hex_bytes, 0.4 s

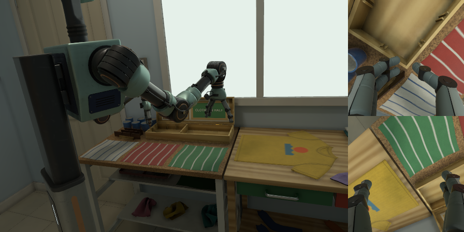R 180 394 1152, 0 100 0, -63 0 78, 126, tips 0 -75 146, 12 74 147, -12 74 147. L -205 492 1458, 0 100 0, 21 0 -98, 22, tips 0 20 146, 12 -19 146, -12 -19 146. Base. Camera 599, -3 30 95, 99 10 0

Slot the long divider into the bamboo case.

8008048008008008000008008008008008008008008008005976DA861800802AF3D3B800800800800800800800800800800800800
